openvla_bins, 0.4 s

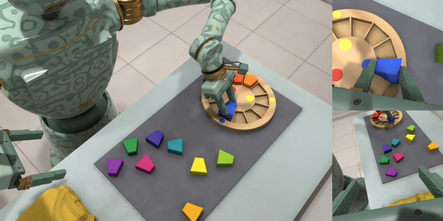R -256 94 646, 64 -1 77, 59 64 -49, 110. L 195 -16 934, 42 72 56, -57 69 -46, 43. Base. Camera 1600, 0 -56 -83

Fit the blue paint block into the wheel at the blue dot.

128 128 128 128 128 128 255 128 137 141 128 128 128 81 128 128 128
